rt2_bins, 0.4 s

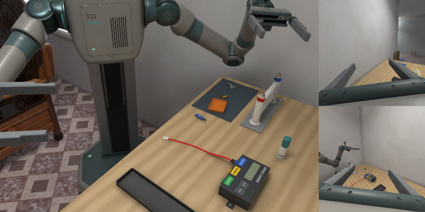R 691 -151 394, 4 100 -7, 99 -5 -15, 128. L 488 515 430, 98 -19 -7, -18 -98 7, 128. Camera 1172 -12 728, -79 17 -59, 20 98 0

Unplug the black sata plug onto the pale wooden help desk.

0 128 128 157 128 128 128 0 128 128 157 128 128 128 0
